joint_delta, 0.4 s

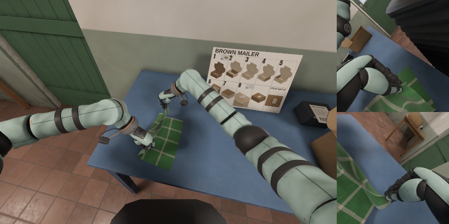R joints 57 13 -31 65 84 -86 -10, 559 16 106, 0 0 -100, 30 96 0, 0, tips 11 39 105, 17 43 106, 3 40 105. L joints 56 54 -64 116 112 -68 -27, 348 83 105, 0 0 -100, 30 95 0, 0, tips 11 -30 106, 17 -40 105, 5 -40 107. Torso joints 284. Base. Head 0 46. Camera 118 1 607, 63 0 -77, 0 -100 0

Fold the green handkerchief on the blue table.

R459521501532495508489500t503514495i499488495m501496498 L489459480489446517520501t503483494i499508497m500506497 B500500500 E500501
